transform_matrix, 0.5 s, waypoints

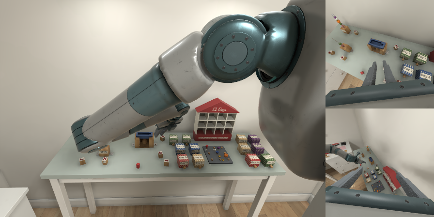R 541 -32 598, 23 72 -65, 91 -40 -13, 128. L 449 417 169, 40 37 -84, 65 -76 -2, 23. Base. Camera -265 318 662, 90 11 -43, 13 -99 4
right matrix: 0.352 0.908 0.226 0.541 0.563 -0.399 0.724 -0.032 0.747 -0.128 -0.652 0.598; gripper: 0.128
left matrix: 0.644 0.653 0.399 0.449 0.542 -0.757 0.365 0.417 0.541 -0.019 -0.841 0.169; gripper: 0.023
base: 0.000 0.000 0.000

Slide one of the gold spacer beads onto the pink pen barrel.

right matrix: 0.353 0.908 0.225 0.541 0.562 -0.398 0.725 -0.033 0.748 -0.129 -0.651 0.598
left matrix: 0.773 0.503 0.388 0.489 0.441 -0.864 0.243 0.203 0.457 -0.017 -0.889 0.164
